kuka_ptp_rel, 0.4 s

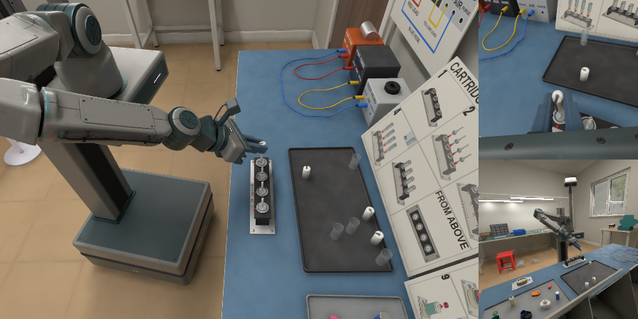R joints 81 71 62 129 23 -7 69, 533 -79 114, 66 47 -59, 58 -81 0, 13. Torso joints 534. Base. Camera 617 -579 652, -18 63 -76, 97 22 -4

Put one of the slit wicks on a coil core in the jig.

PTP_REL {A1 -0.24, A2 1.04, A3 -0.54, A4 -0.15, A5 -0.73, A6 -1.00, A7 -0.67}
GRIP(0.3)
